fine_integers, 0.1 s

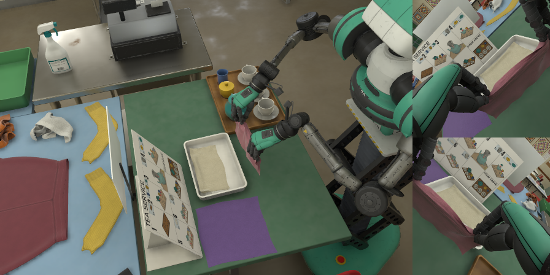R 452 -220 163, 12 6 -99, 96 24 13, 0, tips 14 39 125, 22 51 126, 4 54 126, -12 47 122, -28 49 109. L 447 -41 164, 14 -5 -99, -96 23 -15, 0, tips 16 -42 125, 24 -53 126, 4 -53 126, -12 -47 122, -27 -49 109. Base. Camera 759 861 1282, -10 -67 -73, -97 22 -7
45177,-21967,16257,18879,24264,1876,0,1398,3944,12516,2231,5134,12599,396,5357,12565,-1246,4715,12190,-2806,4884,10898,44708,-4109,16393,-18877,24028,-1935,0,1603,-4158,12490,2398,-5296,12636,403,-5270,12562,-1242,-4712,12175,-2719,-4888,10920,0,0,0

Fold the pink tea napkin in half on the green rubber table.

43075,-21619,15952,19029,24335,1719,0,1679,6135,11662,1950,3793,12031,418,4768,12285,-1244,4761,12187,-2798,4881,10898,42531,-3817,16072,-18974,24064,-1731,0,1665,-6110,11695,2013,-3838,12035,467,-4594,12172,-1242,-4704,12174,-2712,-4885,10921,0,0,2
